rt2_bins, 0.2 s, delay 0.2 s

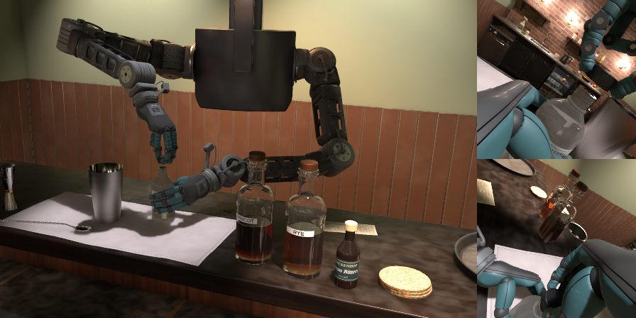R 535 -162 166, -1 0 -100, 74 68 -1, 23, tips 15 26 125, 24 64 126, 6 63 125, -10 40 63. L 539 -183 60, 9 -95 -30, -100 -9 -3, 35, tips 15 -19 123, 21 -67 125, 4 -69 124, -12 -75 121. Base. Camera 1756 129 513, -96 -8 -27, -9 100 3

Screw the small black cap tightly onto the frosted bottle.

0 128 128 128 128 128 128 237 128 129 128 127 127 128 128 127 128 128 128 127 128 128 128 128 128 128 202 128 128 128 128 128 128 128 128 128 128 128 128 128 128 128
